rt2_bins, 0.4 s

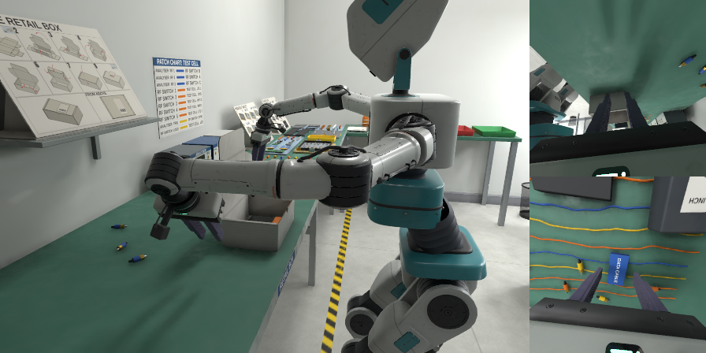R 626 -423 57, 21 -1 -98, 7 100 0, 72. L 481 385 106, 2 -68 -73, 100 3 0, 33. Base. Camera 134 1122 461, 27 -93 -26, -96 -28 -1

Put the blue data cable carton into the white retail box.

0 136 128 102 128 128 128 112 128 128 128 128 128 128 190 128 128 128
